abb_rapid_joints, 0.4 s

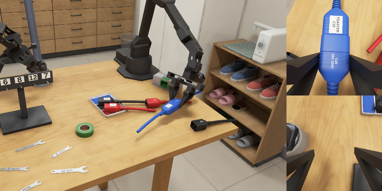R joints 71 2 112 25 40 134, 151 -37 130, -11 53 -84, 98 20 0, 60. L joints 0 14 107 32 53 88, 479 388 69, 16 -42 -89, -96 -29 -4, 37. Camera 1174 -227 619, -72 48 -50, 51 86 8
T_ROB_R: MoveAbsJ [71.0,2.2,112.2,25.3,39.5,133.7], vmax, fine, tool0;
T_ROB_R: g_MoveTo 60.0;
T_ROB_L: MoveAbsJ [-0.5,13.6,107.4,31.5,53.2,87.6], vmax, fine, tool0;
T_ROB_L: g_MoveTo 36.9;

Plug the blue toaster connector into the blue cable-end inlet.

T_ROB_R: MoveAbsJ [71.0,2.2,112.2,25.2,39.5,133.7], vmax, fine, tool0;
T_ROB_L: MoveAbsJ [-2.4,20.9,106.6,34.4,48.2,82.4], vmax, fine, tool0;
T_ROB_L: g_MoveTo 32.3;
